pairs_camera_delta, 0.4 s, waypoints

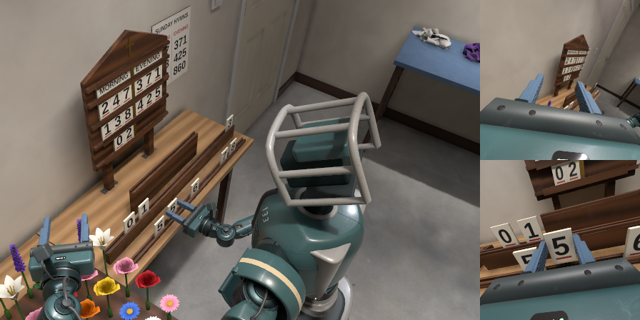R -228 167 1449, -87 -41 27, 48 -55 68, 49. L -363 131 871, -23 -67 71, 96 -6 26, 62. Base. Camera 1212, 13 -72 -68

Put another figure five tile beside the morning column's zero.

R: position x=-8 y=-62 z=-57 rotation rx=+0.0 ry=+0.1 rz=-0.2 grip=-6 | base forward=+0 left=+0 turn_left=+0.0
